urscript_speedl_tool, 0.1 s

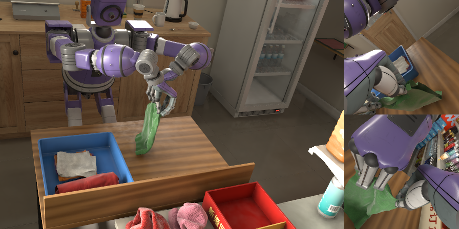R 69 705 1177, -6 99 -12, 92 10 38, 0, tips 15 40 125, 19 53 126, 4 49 126, -13 47 122. L 36 703 1261, -6 99 -12, 92 10 38, 0, tips 12 -37 125, 17 -50 125, 4 -52 126, -12 -47 122. Base. Camera 927, 8 52 85, 99 -16 0

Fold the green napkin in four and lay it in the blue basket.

speedl(in_tool([-0.009, -0.077, -0.057, 0.00, 0.00, 0.00]), a=5) # right
rq_move(255) # right
set_thumb([0.000, 0.000, 0.000]) # right
set_index([0.000, 0.000, 0.000]) # right
set_middle([0.000, 0.000, 0.000]) # right
set_ring([0.000, 0.000, 0.000]) # right
speedl(in_tool([0.005, -0.086, -0.062, 0.00, 0.00, 0.00]), a=5) # left
rq_move(255) # left
set_thumb([0.000, 0.000, 0.000]) # left
set_index([0.000, 0.000, 0.000]) # left
set_middle([0.000, 0.000, 0.000]) # left
set_ring([0.000, 0.000, 0.000]) # left
set_base([0.000, 0.000, 0.00])
